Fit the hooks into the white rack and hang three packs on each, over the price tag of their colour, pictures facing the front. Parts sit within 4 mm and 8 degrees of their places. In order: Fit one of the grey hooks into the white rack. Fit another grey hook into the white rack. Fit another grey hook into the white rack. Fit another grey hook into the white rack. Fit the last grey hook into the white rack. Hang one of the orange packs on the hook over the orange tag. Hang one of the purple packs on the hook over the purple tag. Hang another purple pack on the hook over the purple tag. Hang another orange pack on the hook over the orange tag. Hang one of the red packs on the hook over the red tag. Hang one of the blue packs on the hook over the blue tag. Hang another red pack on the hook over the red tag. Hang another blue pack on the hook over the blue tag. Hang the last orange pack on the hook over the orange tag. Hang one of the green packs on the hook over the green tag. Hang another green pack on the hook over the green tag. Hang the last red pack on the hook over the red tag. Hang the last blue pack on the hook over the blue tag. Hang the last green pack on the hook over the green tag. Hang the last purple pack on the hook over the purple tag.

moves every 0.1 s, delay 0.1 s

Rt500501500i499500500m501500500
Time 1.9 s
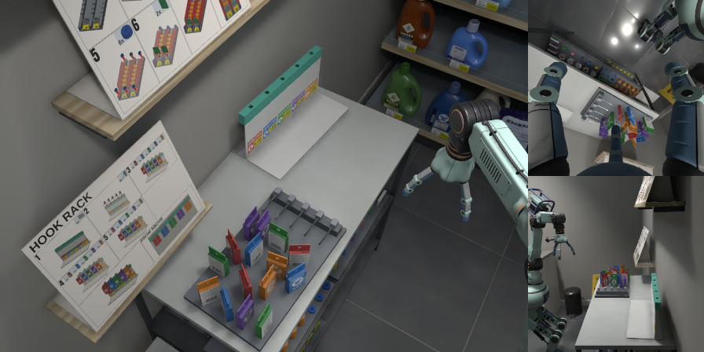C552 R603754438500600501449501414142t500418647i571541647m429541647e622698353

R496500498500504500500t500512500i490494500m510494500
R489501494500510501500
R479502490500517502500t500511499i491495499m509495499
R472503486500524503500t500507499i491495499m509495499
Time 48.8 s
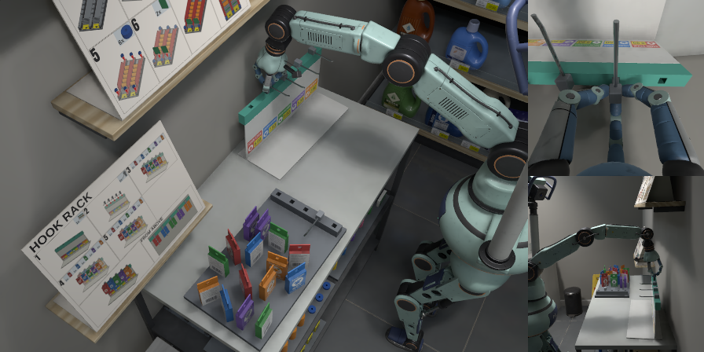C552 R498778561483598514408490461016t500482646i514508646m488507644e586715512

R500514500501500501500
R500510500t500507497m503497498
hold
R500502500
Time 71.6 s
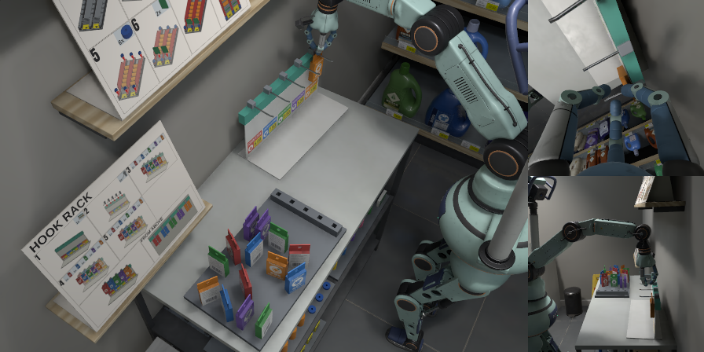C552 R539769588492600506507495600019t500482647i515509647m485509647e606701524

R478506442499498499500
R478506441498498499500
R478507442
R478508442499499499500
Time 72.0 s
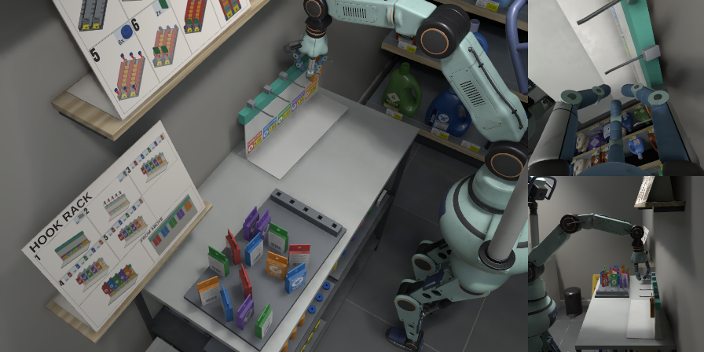C552 R529772563493600504505496600019t500482647i515509647m485509647e604694512

R479509442499498498500
R479509443
R478511443499499499500
R478511442499498499500
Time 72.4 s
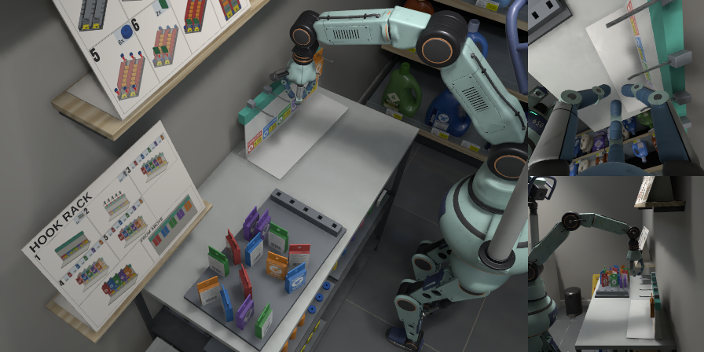C552 R519776538496600504503496600019t500482647i515509647m485509647e600693501

R478511442498498499500
R478511442
R479511442499499499500
R479511442499498499500
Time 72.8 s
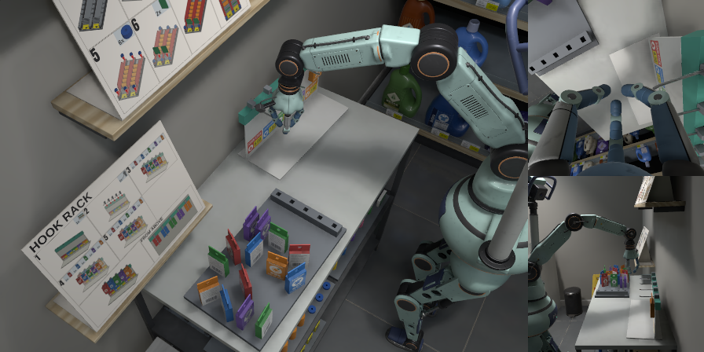C552 R510781512497600502501498600019t500482647i515509647m485509647e593696492

R478511442499498499500
R478511443499499499500
R478511442499499499500
R479511442499498499500
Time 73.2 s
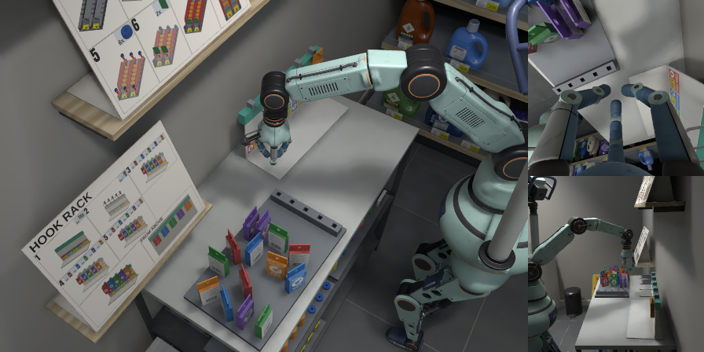C552 R500786487499600502499498600019t500482647i515509647m485509647e585703481

R479512443
R481516449499499500500
R484521458499499500500
R491524475499499500500
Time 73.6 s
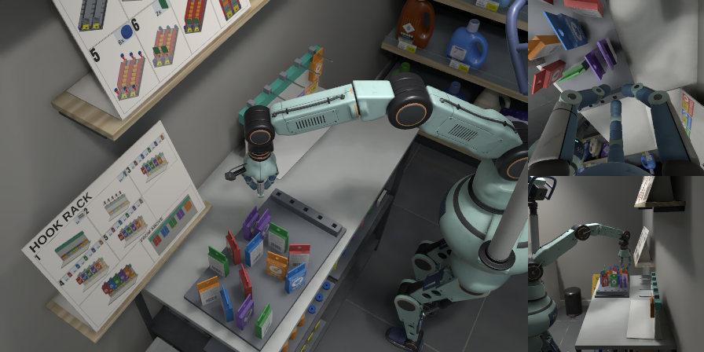C552 R492793465500600501497499600019t500482647i515509647m485509647e577716470

R496523491
R499514499
R500505501
hold
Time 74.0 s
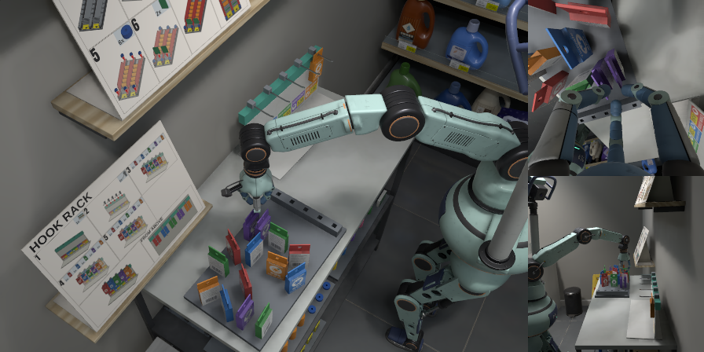C552 R491799462500600500496500600019t500482647i515509647m485509647e575719469

hold
R499507501
R498515501500501500500
R499517501
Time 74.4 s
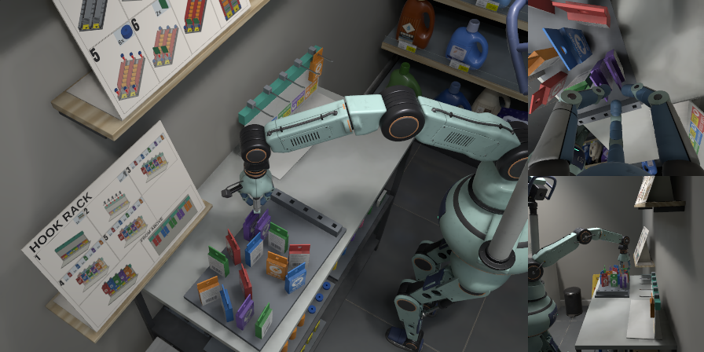C552 R490803463500600500497500600019t500482647i515509647m485509647e575721469

R500514501t500505500i495497500m504497500
R500508500
Rt500505500i495497500m504497500
Rt500505500i495497500m505497500
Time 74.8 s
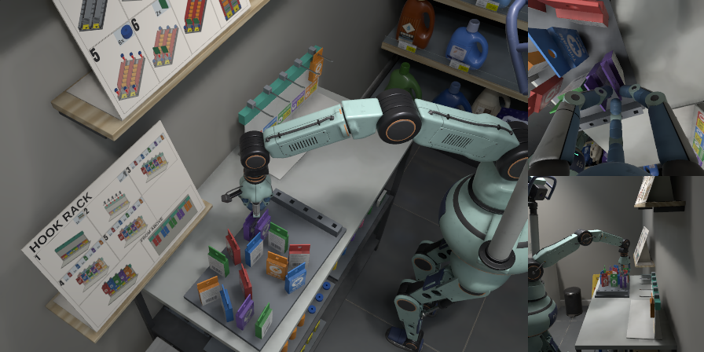C552 R490807463500600500497500600010t500487647i511507647m489506647e574722469

Rt500505500i495497500m505498500
Rt500505500i497498500m505498500
Rt500505497i491495494m508496495
Rt500517489i475485481m523487482
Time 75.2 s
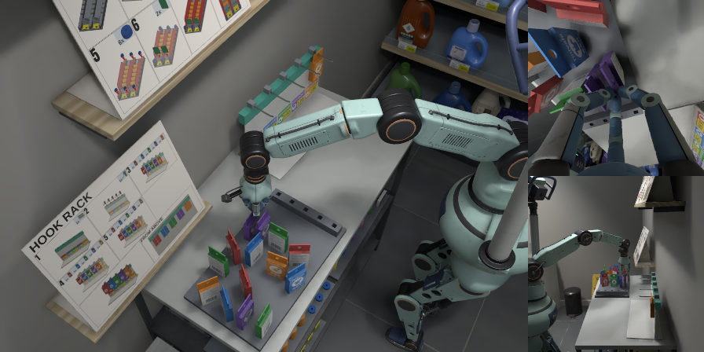C552 R490806463500600500497500600003t500491647i509506648m492504647e574722469

Rt500527479i464479464m534482467
Rt500529477i462477460m535482465
R500498500i463477461m535482465
R500487500
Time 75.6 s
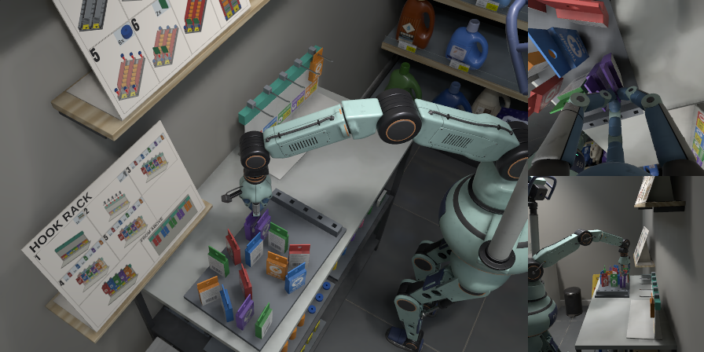C552 R490806463500600500497500600000t500494644i507505646m494501644e574722469

R501474502i464477462
R505461509
R511456519
R519467535499501500500
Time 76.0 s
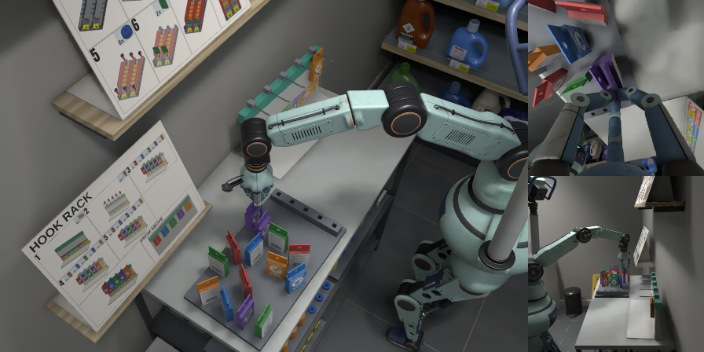C552 R492791467500600500497500600000t500494644i507506646m494501644e578713472

R527484549
R531491556500501500500
R531492555500501501500
R531492556
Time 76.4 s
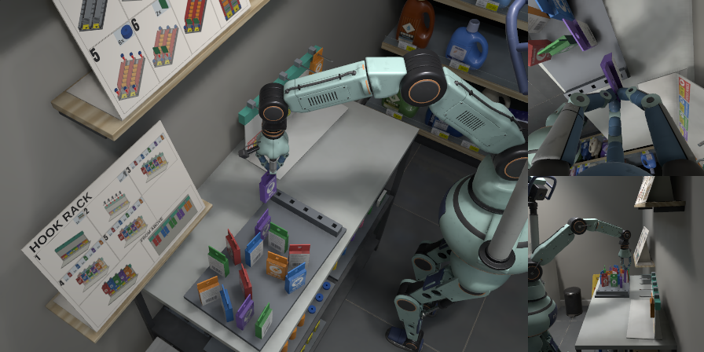C552 R505786489499600499498501600000t500494644i507506646m494501644e589698483

R531492556500501500500
R531493556
R531493556501501500500
R531493556501502500500
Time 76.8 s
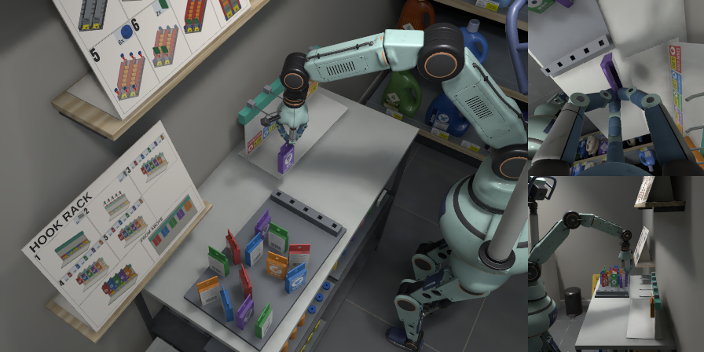C552 R519783514498600499500501600000t500494644i507506646m494501644e599690493

R531493556500502500500
R530493555
R531493556500501500500
R531493555
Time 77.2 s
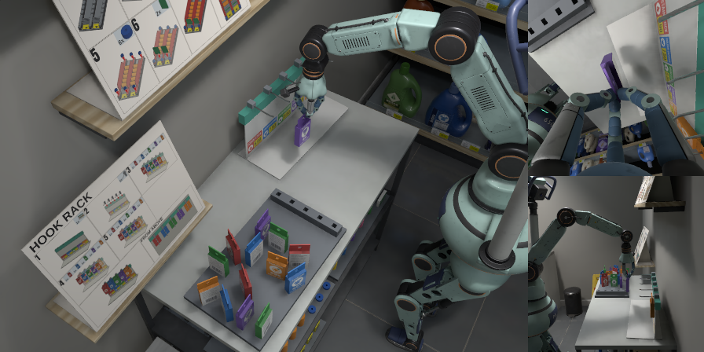C552 R533779538497600499502501600000t500494644i506506646m494501644e607686501

R531493556501501501500
R531493556
R530493555500501500500
R525495553500501500500
